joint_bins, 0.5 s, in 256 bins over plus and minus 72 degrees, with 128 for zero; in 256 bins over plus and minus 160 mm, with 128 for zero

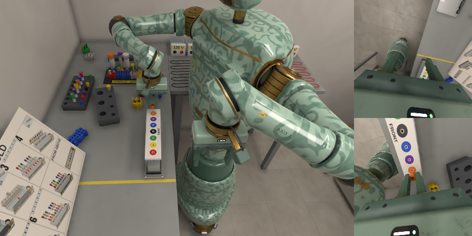R joints 89 29 -87 125 -131 114 -5, 330 -76 161, 0 0 -100, 90 -44 0, 15. L joints 117 70 -86 117 163 -140 -11, 362 332 328, -1 0 -100, 90 -43 -1, 68. Torso joints 402. Base. Camera 619 559 805, -38 -59 -72, -87 50 5

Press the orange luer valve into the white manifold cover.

126 127 127 128 126 127 130 1 128 128 128 128 128 128 128 159 128 128 128 128
